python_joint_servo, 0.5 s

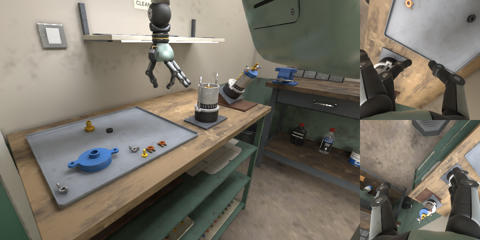R joints 141 36 -123 120 -70 34 79, 449 -183 362, 0 0 -100, 0 100 0, 126, tips 0 -75 145, 23 74 147, 0 74 147, -23 74 147. L joints 113 44 -125 103 -67 11 38, 535 275 190, 2 -1 -100, 32 95 0, 35, tips 0 27 145, 23 -103 129, 0 -25 147, -23 -100 132. Torso joints 831. Base. Camera -153 219 343, 92 -2 -40, -2 -100 2
right.servo_j([2.455, 0.628, -2.147, 2.102, -1.215, 0.590, 1.375])
right.gripper.move(0.126)
right.move_thumb(0.000, -0.075, 0.145)
right.move_index(0.023, 0.074, 0.147)
right.move_middle(0.000, 0.074, 0.147)
right.move_ring(-0.023, 0.074, 0.147)
left.servo_j([1.974, 0.762, -2.180, 1.795, -1.176, 0.199, 0.666])
left.gripper.move(0.035)
left.move_thumb(0.000, 0.027, 0.145)
left.move_index(0.023, -0.103, 0.129)
left.move_middle(0.000, -0.025, 0.147)
left.move_ring(-0.023, -0.100, 0.132)
torso.move(0.831)
base.move(0.000, 0.000, 0.000)

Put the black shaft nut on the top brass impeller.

right.servo_j([2.452, 0.627, -2.148, 2.102, -1.214, 0.587, 1.376])
left.servo_j([1.814, 1.098, -2.156, 1.866, -1.143, -0.016, 0.383])
left.move_index(0.023, -0.102, 0.130)
left.move_middle(0.000, -0.025, 0.146)
left.move_ring(-0.023, -0.103, 0.128)
torso.move(0.832)
